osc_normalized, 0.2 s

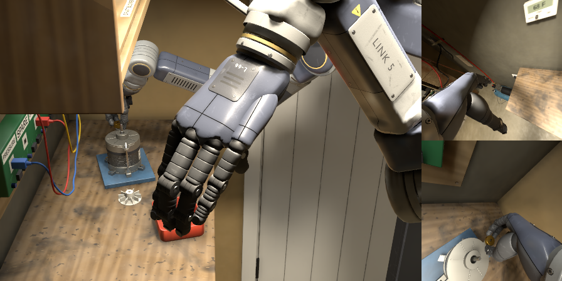R 432 -611 975, 1 0 -100, 22 -97 0, 20, tips 12 29 124, 24 63 125, 6 64 125, -10 40 61, -21 40 55. L 627 278 1352, 4 -8 -100, -93 -36 -1, 96, tips 15 12 123, 21 -106 124, 4 -106 125, -13 -107 122, -28 -104 102. Base. Camera 850 722 1678, -40 -78 -48, -89 46 0

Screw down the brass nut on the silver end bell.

[-0.001, -0.001, 0.002, -0.002, -0.002, -0.006, 0.46, 0.000, -0.020, 0.002, 0.001, 0.019, 0.002, 0.000, 0.026, -0.001, 0.000, 0.000, 0.007, -0.002, 0.000, 0.007, 0.000, 0.000, 0.000, 0.000, 0.000, 0.000, -1.00, 0.000, 0.000, 0.000, 0.000, 0.000, 0.000, 0.000, 0.000, 0.000, 0.000, 0.000, 0.000, 0.000, 0.000, 0.000, 0.000, 0.000, 0.000]
